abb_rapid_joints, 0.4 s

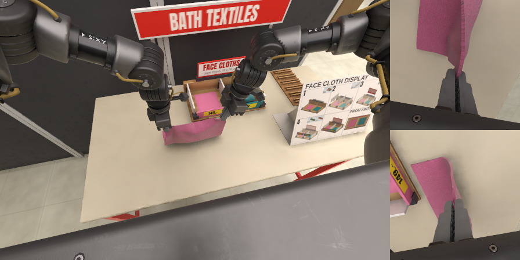R joints 97 39 -115 112 -55 3 70, 480 -208 191, 0 26 -97, -100 -2 0, 2. L joints 105 -2 -124 99 -54 9 101, 473 25 191, 0 0 -100, -100 -2 0, 3. Torso joints 860. Base. Head -12 58. Camera 118 -14 721, 52 -11 -85, -21 -98 0
T_ROB_R: MoveAbsJ [97.0,39.2,-114.5,112.0,-55.2,2.7,69.8], vmax, fine, tool0;
T_ROB_R: g_MoveTo 2.4;
T_ROB_L: MoveAbsJ [104.8,-2.0,-123.7,99.2,-54.3,9.4,101.1], vmax, fine, tool0;
T_ROB_L: g_MoveTo 2.7;
Set_torso [860.0];
Set_base [0.0,0.0,0.0];
Set_head [-11.9,58.1];

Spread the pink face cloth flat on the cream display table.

T_ROB_R: MoveAbsJ [85.5,41.7,-118.8,121.3,-48.7,-14.4,70.4], vmax, fine, tool0;
T_ROB_R: g_MoveTo 0.4;
T_ROB_L: MoveAbsJ [94.6,-5.6,-127.0,107.9,-52.8,-6.5,111.2], vmax, fine, tool0;
T_ROB_L: g_MoveTo 0.0;
Set_base [0.1,0.0,0.0];
